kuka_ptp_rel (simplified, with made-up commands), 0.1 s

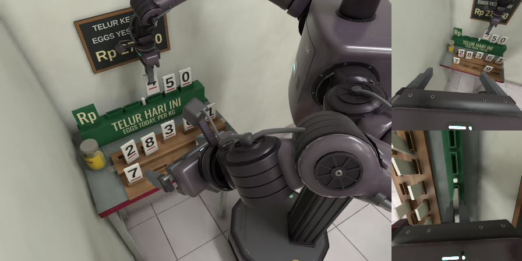R joints 112 15 -126 64 -69 31 100, 622 -148 210, 4 3 -100, 63 -78 0, 9. L joints 75 125 -49 132 -47 39 -90, 389 348 421, 63 -46 -63, -62 -78 -4, 110. Torso joints 815. Base. Camera 294 621 809, 14 -65 -74, -99 -17 -4

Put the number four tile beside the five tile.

R: PTP_REL {A1 -0.53, A2 0.09, A3 0.05, A4 0.04, A5 0.35, A6 -0.45, A7 0.12}
R: GRIP(0.0)
